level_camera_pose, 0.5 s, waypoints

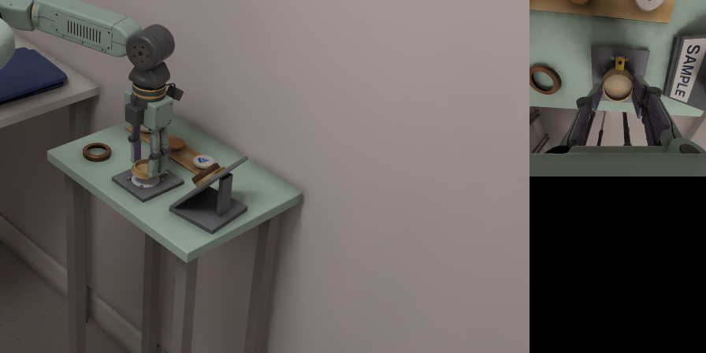R -139 952 1480, 0 100 0, 77 0 -64, 48. Camera 1008, 6 55 84, 99 -10 0
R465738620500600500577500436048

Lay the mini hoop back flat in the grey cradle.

R465743620500600500577500436042
